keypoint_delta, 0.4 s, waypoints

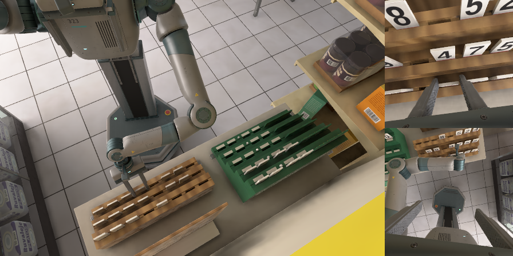R -254 507 477, 0 100 0, -99 0 -14, 128. L -212 1084 216, 21 90 -38, -88 0 -48, 51. Base. Camera 1150, 1 90 43, 100 -1 0

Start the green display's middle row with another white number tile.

R500500500500500500500500500 L501500499513500508485500493 B500500500
